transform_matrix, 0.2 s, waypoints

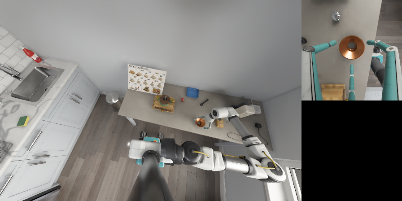R 313 -477 74, 0 0 -100, -80 60 0, 113, tips 0 -63 199, 55 31 200, -55 32 200. Base. Camera 38 -6 1077, 41 5 -91, 11 -99 -1
matrix: -0.602 -0.798 -0.004 0.313 -0.798 0.602 0.002 -0.477 0.001 0.005 -1.000 0.074; gripper: 0.113; thumb: 0.000 -0.063 0.199; index: 0.055 0.031 0.200; middle: -0.055 0.032 0.200
base: 0.000 0.000 0.000

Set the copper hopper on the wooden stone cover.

matrix: -0.603 -0.798 -0.002 0.313 -0.798 0.603 0.002 -0.477 0.000 0.003 -1.000 0.050; gripper: 0.114
